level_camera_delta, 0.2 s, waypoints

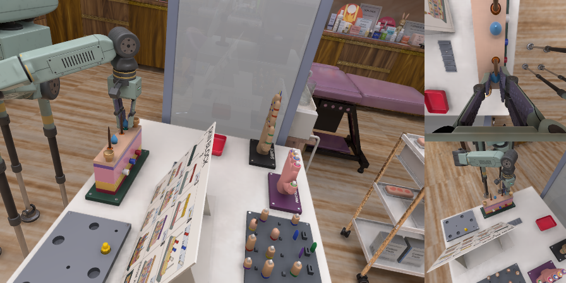R -209 465 788, 0 100 0, -99 0 14, 17. Camera 622, 8 53 84, 99 -14 0

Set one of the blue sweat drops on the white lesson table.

R505483499500500500496
